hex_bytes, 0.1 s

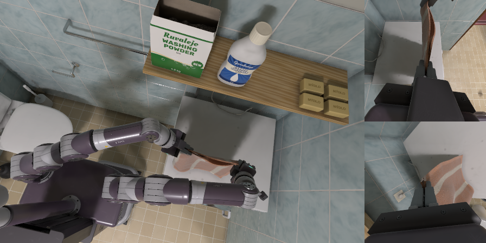R 341 872 108, 27 81 52, -38 59 -71, 8. L 125 869 161, 68 71 -17, -36 11 -93, 9. Camera 2062, 11 95 31, 99 -11 0

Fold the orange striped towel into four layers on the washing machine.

81B86F7B27E48017FFE9580B8978047E27D47A2EAA
